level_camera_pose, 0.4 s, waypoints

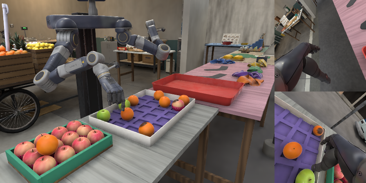R -102 345 837, 0 100 0, 72 0 -69, 53, tips 15 0 125, 14 93 126, 6 44 74, -10 40 66, -22 39 59. L 155 188 1732, 0 100 0, -32 0 -95, 96, tips 15 12 123, 21 -106 124, 4 -106 125, -13 -107 122, -28 -104 102. Base. Camera 1257, 0 31 95, 100 1 0
R475586459500600500572500431053t500500500i500500500m500500500r500500500l500500500 L539547683500600500468500405096t500500500i500500500m500500500r500500500l500500500 B500500500

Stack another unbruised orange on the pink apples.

R486590476501600500578499438054t500501500i501501500m500500499l501500500
